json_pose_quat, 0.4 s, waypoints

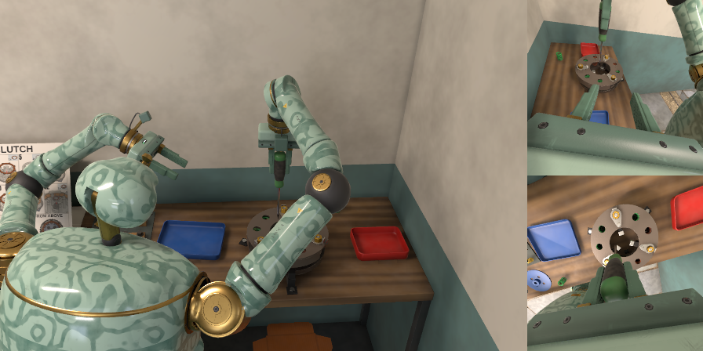R 553 -246 297, 1 0 -100, 26 -97 0, 29. L 489 11 286, 0 -91 -42, -100 0 0, 52. Base. Camera -514 -491 991, 81 22 -55, 27 -96 2
{"right": {"position": [0.553, -0.246, 0.297], "rotation": [0.001, -0.992, -0.129, -0.005], "gripper": 0.029}, "left": {"position": [0.489, 0.011, 0.286], "rotation": [0.379, 0.596, -0.596, 0.383], "gripper": 0.052}, "base": [0.000, 0.000, 0.000]}

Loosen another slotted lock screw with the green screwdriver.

{"right": {"position": [0.526, -0.243, 0.297], "rotation": [0.003, -0.945, 0.327, -0.002], "gripper": 0.019}, "left": {"position": [0.487, 0.011, 0.285], "rotation": [0.376, 0.597, -0.598, 0.380]}}
